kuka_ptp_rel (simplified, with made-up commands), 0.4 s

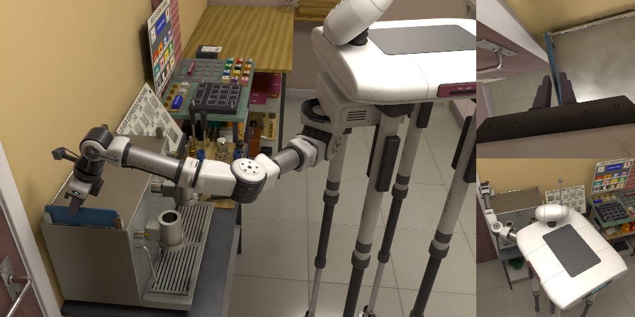R joints -47 97 75 61 92 81 -1, 945 156 404, 42 -10 -90, -25 -97 -1, 17. Torso joints 687. Base. Camera 651 1141 1211, -11 -81 -57, -99 14 0

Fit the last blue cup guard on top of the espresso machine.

PTP_REL {A1 -2.31, A2 2.10, A3 -1.70, A4 2.50, A5 -1.83, A6 2.47, A7 -0.38}
GRIP(20.5)
